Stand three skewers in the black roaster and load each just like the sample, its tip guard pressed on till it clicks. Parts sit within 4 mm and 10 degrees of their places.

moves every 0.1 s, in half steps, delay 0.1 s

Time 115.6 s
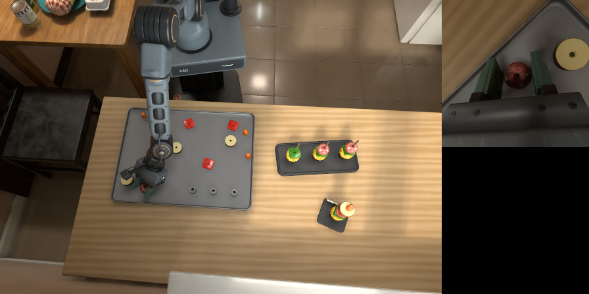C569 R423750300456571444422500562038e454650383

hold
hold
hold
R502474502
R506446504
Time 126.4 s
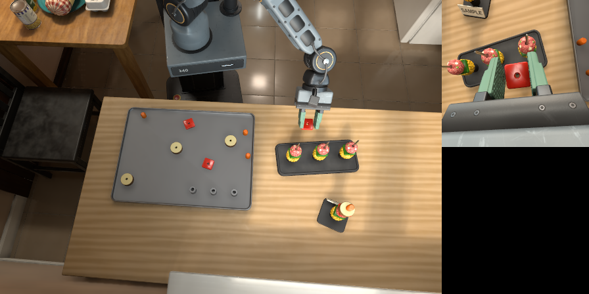C569 R561711338495571430400500507034e503634418

R619486461500488500500
R611498463498488498500
R596508466498490498500
R562522477
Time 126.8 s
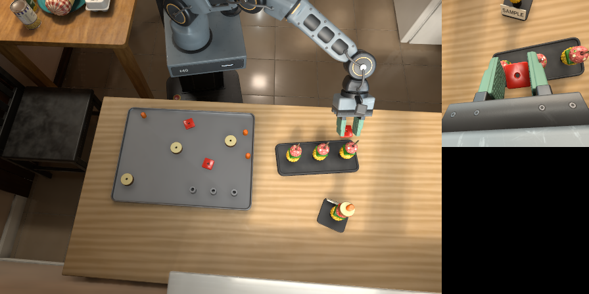C569 R587707330501571430400500498034e518651411

R531532488498496500500
R512522495498498500500
R502508498
hold
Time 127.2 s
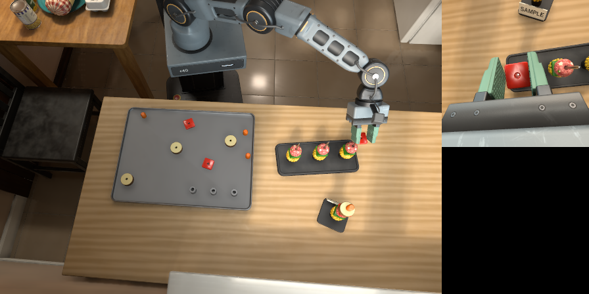C569 R596712327503571429400500495034e524665408

hold
hold
R498506500
R500514500
R500520500
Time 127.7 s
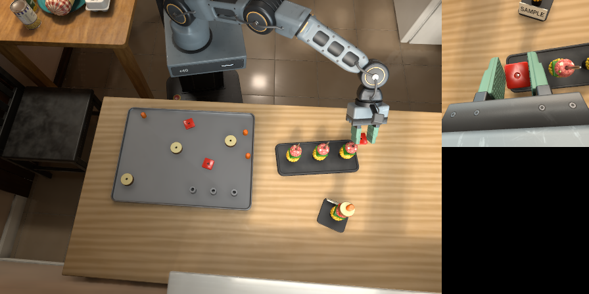C569 R596713326503571429400500495034e524665408

R500528500
R500538500
R500544500
R500538500
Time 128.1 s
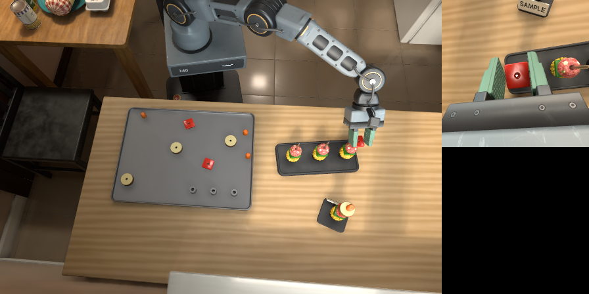C569 R596719326503571429400500495034e525667408

R500528500500500500513
R500514500
hold
hold
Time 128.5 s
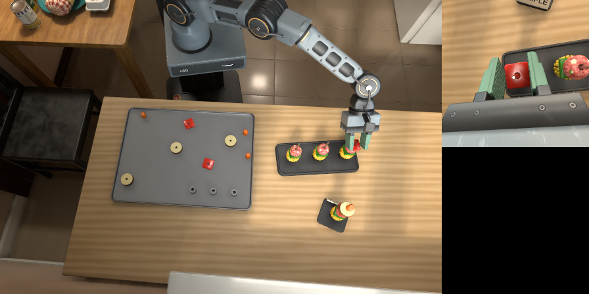C569 R596725326503571429400500495034e525670407

hold
hold
hold
hold
R498470500
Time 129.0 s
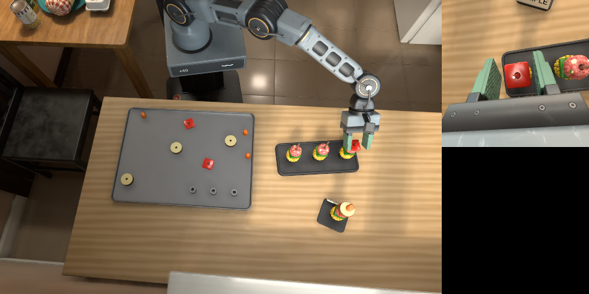C569 R596725326503571429400500495047e525670407

R496438500
R478412500
R454410498500502500500
R417440494500504500500
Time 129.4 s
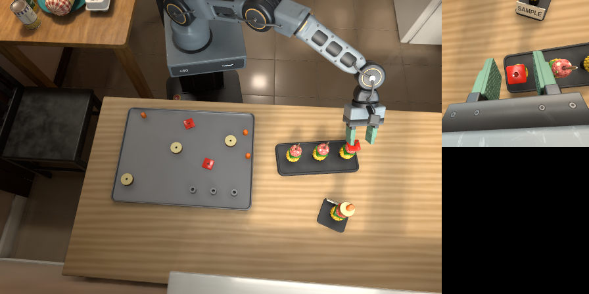C569 R593711326503570429400500495047e523662408

R387480493500506500500
R371502494502506500500
R369508494502508500500
R371514494500510500500
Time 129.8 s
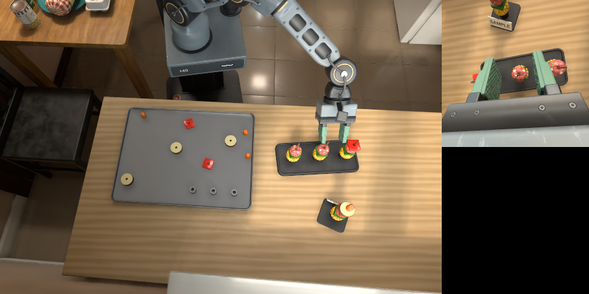C569 R568706325501571429400500499047e509642411

R375522494500510502500
R375530494500512502500
R377536494500512500500
R379544493500512500500
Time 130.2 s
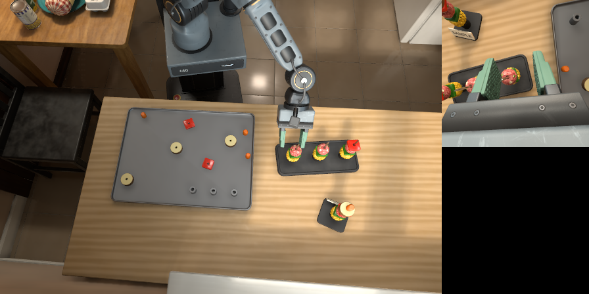C569 R540712324495570429400500507047e495632413

R379548493500514502500
R381552493500514502500
R385554495500514500500
R385556495500516500500
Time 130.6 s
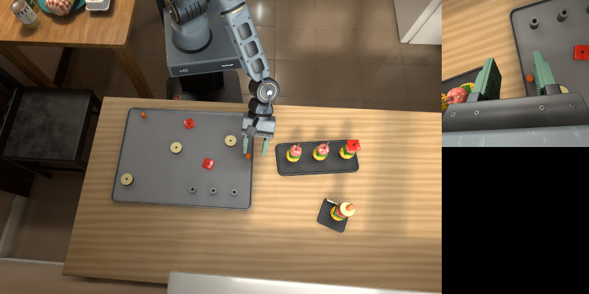C569 R513723323488571430401500517047e487629411

R385556495500516500500
R385554495500516500500
R393550496500516500500
R415540497500514500500
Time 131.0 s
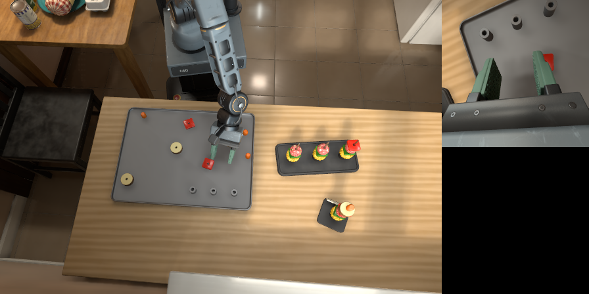C569 R488735322480571432404500528047e481631404

R442528497500510502500
R470514500
hold
hold
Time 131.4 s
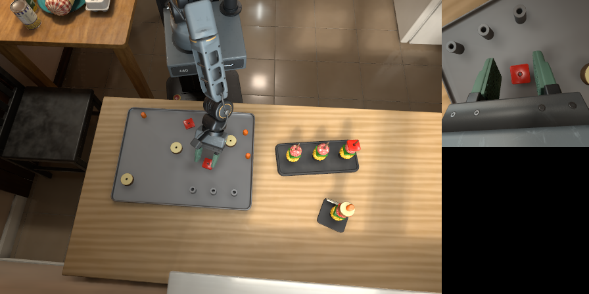C569 R477740321476571434406500534047e477633400

hold
R500516498
R500534498
R500542500
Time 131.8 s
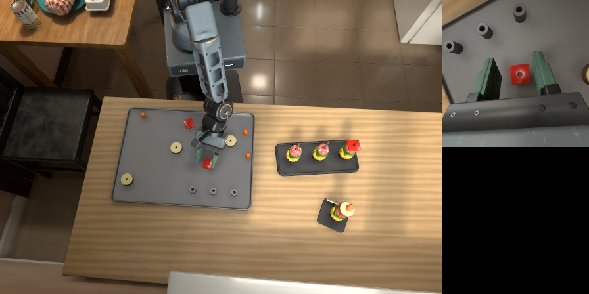C569 R477743321476571434406500534047e477634399

R500538500
R500530500
R500522500
R500512500
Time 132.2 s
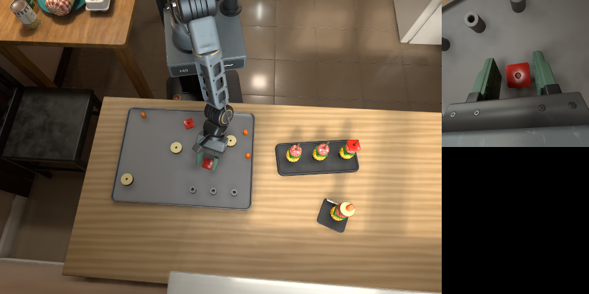C569 R477750321476571434406499534047e478639394

hold
hold
R500500500498500500481
hold
hold
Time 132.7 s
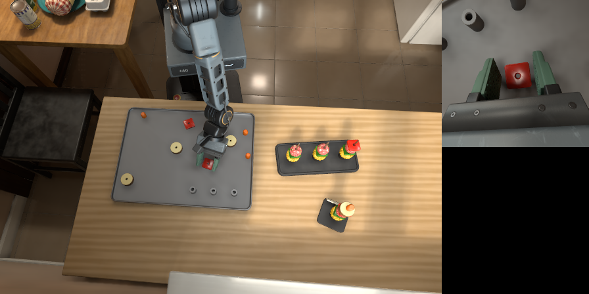C569 R477751321476570433406500534047e479640393

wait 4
R500500500500500500493
R500500500500500500504
hold
hold
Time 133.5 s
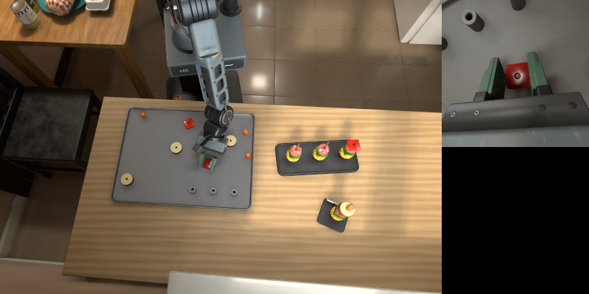C569 R477751321476570433406500534034e479640393

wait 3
R500472502
R504446502
R522432502502496498500
R544432503502492500500
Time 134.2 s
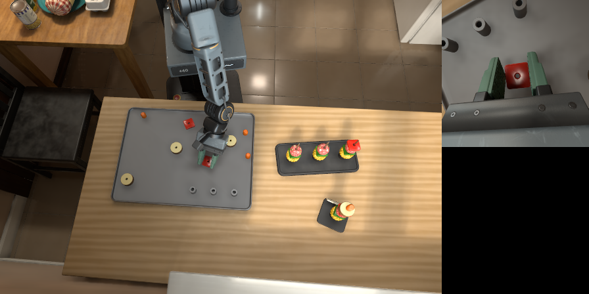C569 R478743321476570433406500534034e478636396

R574434502500488500500
R601438504500486500500
R611442505500484500500
R611444505500484500500
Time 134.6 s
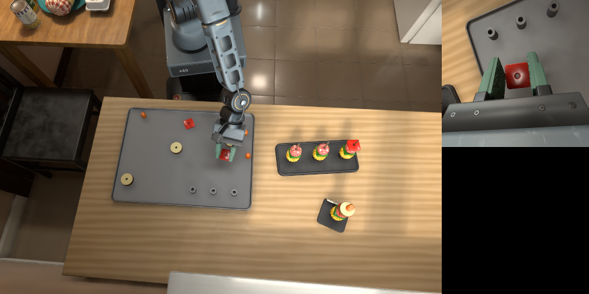C569 R496729322483571431403500525034e481630406

R611444503500484500500
R613446503500484500500
R615450505500484500500
R617456507502484498500
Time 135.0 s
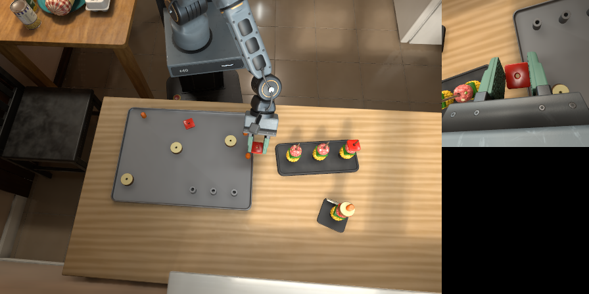C569 R522717323491570430401500513034e487628412

R619462505502486498500
R619468505500488500500
R621476505500488500500
R623486506500488500500
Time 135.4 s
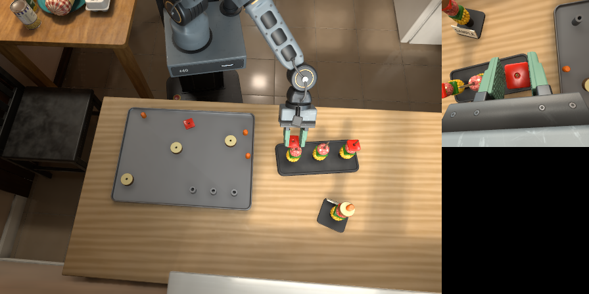C569 R548709324498571430400500503034e495631413

R611498505498490500500
R593508505498492498500
R560520501500494498500
R530528500
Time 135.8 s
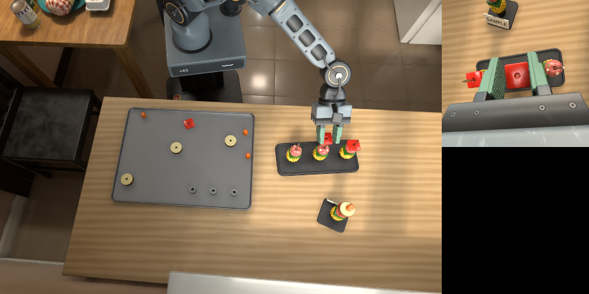C569 R571709326503571429400500496034e507641411

R512520499
hold
hold
hold
hold
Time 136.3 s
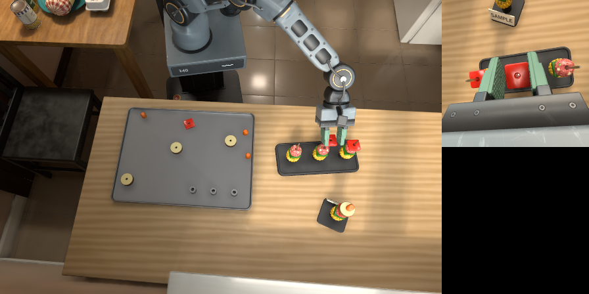C569 R574712326504571429400500495034e510644410

hold
R498506500
R498514500
R500522500
R500528500
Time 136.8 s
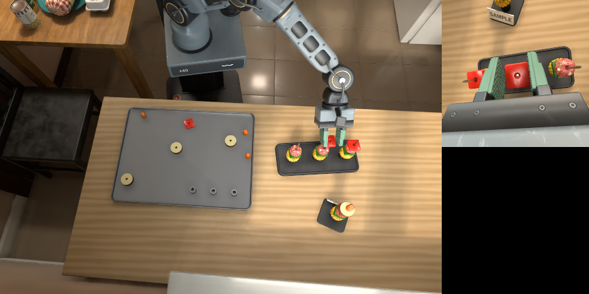C569 R573714326504571429400500495034e511644410

R500536500
R500542500
R500538500
R500528500500500500513
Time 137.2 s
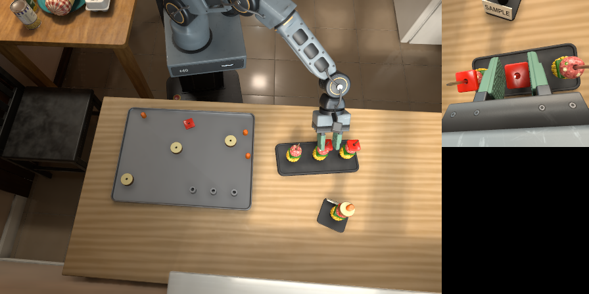C569 R573723325504571429400500495034e512648408

hold
R500504500
hold
hold
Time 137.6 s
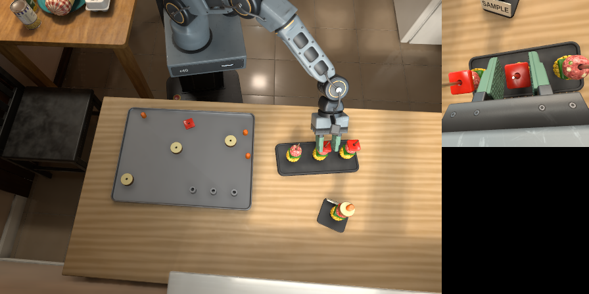C569 R573726326503571429400500495041e513649408

hold
hold
hold
R500470500
R496440500
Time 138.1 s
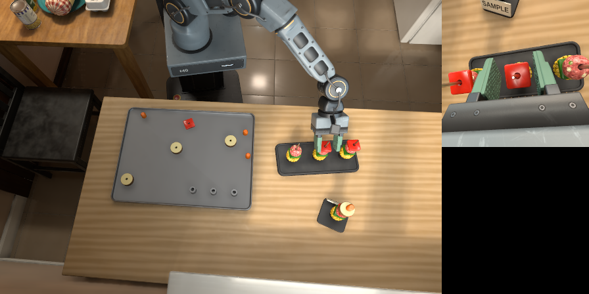C569 R573725326503571430400500495047e513649408

R477420508500504500500
R453420514500510500500
R421460522500518500500
R394510530500524500500
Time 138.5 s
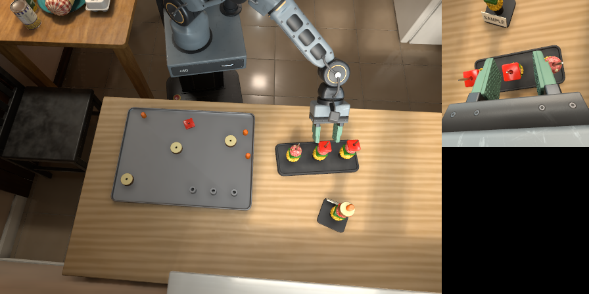C569 R566709328500570429400501500047e507640412

R380534533500526500500
R378536536500528500500
R378536536500530502500
R378538536500532502500
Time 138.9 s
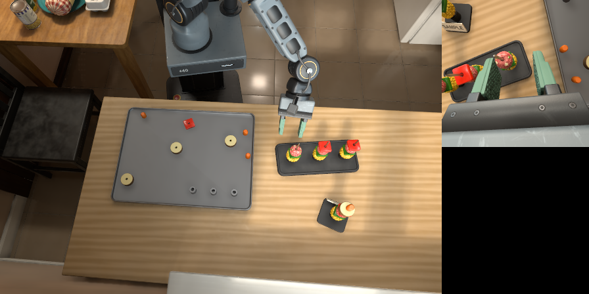C569 R540715335486570430402501520047e497631417

R378538536500532500500
R379536538500534500500
R377538538500536502500
R379538538502538502500
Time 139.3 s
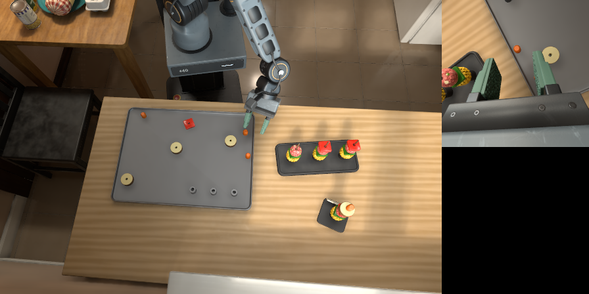C569 R514723344470570436410501543047e490626419

R379536538502540500500
R379536538500542500500
R379536540500544502500
R379538540500546502500
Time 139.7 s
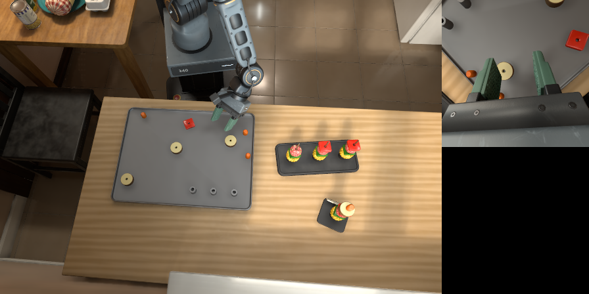C569 R487731352452571448427501568047e485625418

R383536539500548500500
R391534537500546500500
R412526531500538502500
R440518523500528502500
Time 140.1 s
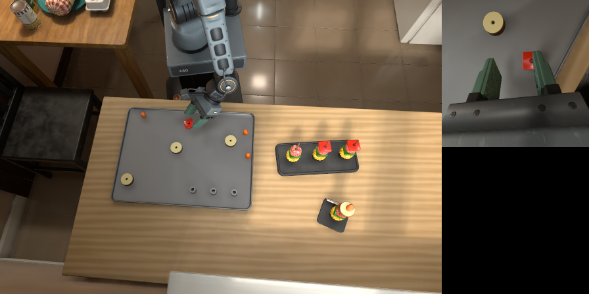C569 R463738360438571467454500589047e480626412

R469510512
R490504503500504500500
hold
hold
R500516500
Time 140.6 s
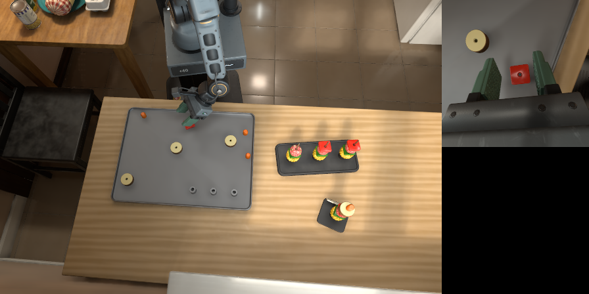C569 R457740362435571473462500593047e477627409

R502534500
R502540498
R500538498
R500530500
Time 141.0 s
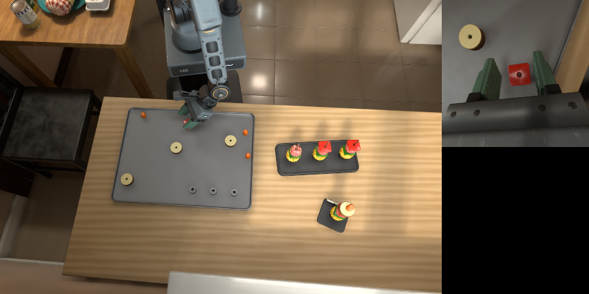C569 R457746362435571473462500593047e479631404

R500522500
R500512500
hold
hold
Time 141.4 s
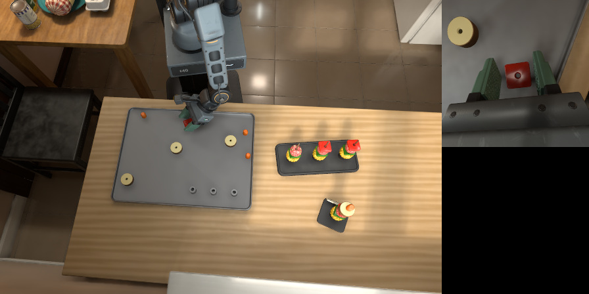C569 R457751362435571473462500593047e481635400

R500500500500500500481
hold
hold
hold
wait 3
